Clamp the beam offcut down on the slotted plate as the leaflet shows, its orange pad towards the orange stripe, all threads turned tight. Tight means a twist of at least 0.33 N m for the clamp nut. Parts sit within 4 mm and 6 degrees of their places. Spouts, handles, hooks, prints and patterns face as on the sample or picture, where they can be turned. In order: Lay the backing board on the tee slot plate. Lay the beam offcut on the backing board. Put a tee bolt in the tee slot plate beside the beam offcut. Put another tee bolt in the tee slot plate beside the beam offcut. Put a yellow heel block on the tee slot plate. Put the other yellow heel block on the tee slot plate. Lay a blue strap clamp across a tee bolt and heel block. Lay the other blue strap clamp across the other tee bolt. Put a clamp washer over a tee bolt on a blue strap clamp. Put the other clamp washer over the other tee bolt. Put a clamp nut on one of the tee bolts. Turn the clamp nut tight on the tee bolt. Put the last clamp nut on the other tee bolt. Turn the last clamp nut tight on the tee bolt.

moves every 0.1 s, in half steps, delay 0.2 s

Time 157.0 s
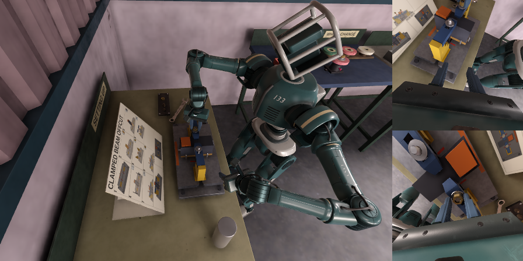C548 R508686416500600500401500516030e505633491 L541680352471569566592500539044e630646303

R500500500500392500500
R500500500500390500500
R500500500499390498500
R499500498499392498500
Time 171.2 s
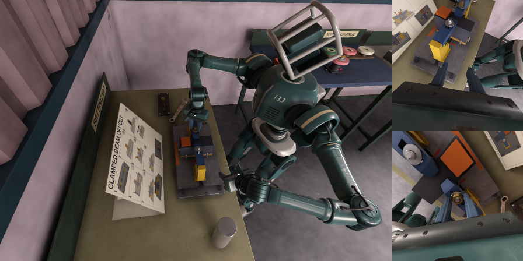C548 R508687417500600500406500535030e505633492 L541680352471569566592500539044e630646303

R500500500500392500500e500500500
R499500498497390499500
R500500500497390499500
R500500500500392500500
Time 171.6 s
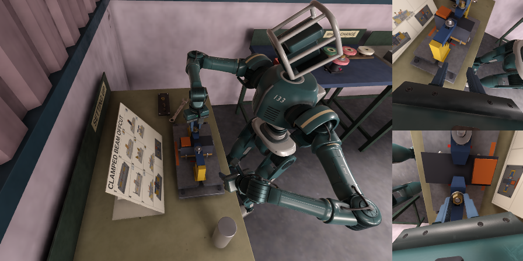C548 R508687417500600500410500457030e505634492 L541680352471569566592500539044e630646303

R500500500500392500500
R500500500500392500500e500498500
R498500501498390501500
R500500500498390501500
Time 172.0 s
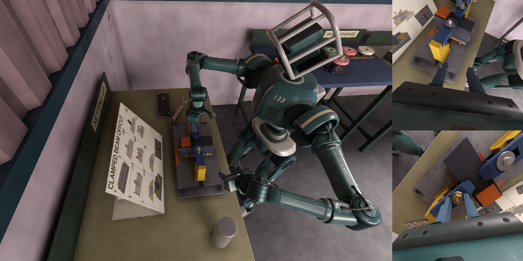C548 R508687416500600500478500402030e505636492 L541680352471569566592500539044e630646303

R500502500500392500500
R500500500500416500500
R500500500500458500500
R500500500
